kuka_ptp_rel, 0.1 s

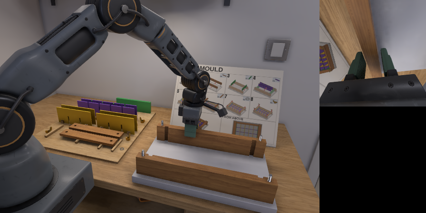R joints 37 46 86 0 47 53, 481 -312 83, 0 0 -100, -100 0 0, 36. Torso joints 578. Base. Camera -201 -400 463, 88 27 -39, 30 -96 1

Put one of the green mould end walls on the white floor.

PTP_REL {A1 -0.96, A2 -2.19, A3 0.65, A4 -0.01, A5 1.54, A6 0.97}
GRIP(16.8)
